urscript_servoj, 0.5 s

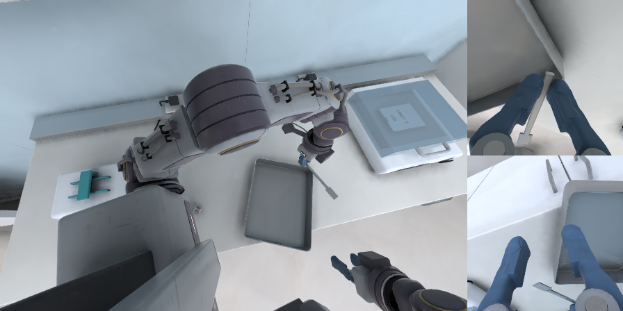R joints 146 23 46 105 47 -44 -82, 389 -131 143, 4 16 -99, -97 26 0, 31. L joints 143 -15 -11 89 -41 -45 -44, 447 128 105, 4 -16 -99, 97 23 0, 5. Torso joints 592. Base. Camera 180 52 569, 13 34 -93, 93 -35 0
servoj([2.5509, 0.3969, 0.7944, 1.8287, 0.8274, -0.7680, -1.4381]) # right
rq_move(146) # right
servoj([2.5014, -0.2554, -0.1890, 1.5564, -0.7173, -0.7896, -0.7704]) # left
rq_move(239) # left
set_torso([0.592])
set_base([0.000, 0.000, 0.0000])

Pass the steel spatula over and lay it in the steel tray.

servoj([2.5522, 0.3999, 0.7946, 1.8329, 0.8274, -0.7658, -1.4373]) # right
servoj([2.5021, -0.2564, -0.1882, 1.5580, -0.7174, -0.7893, -0.7697]) # left
rq_move(255) # left
set_base([-0.036, -0.019, 0.2715])
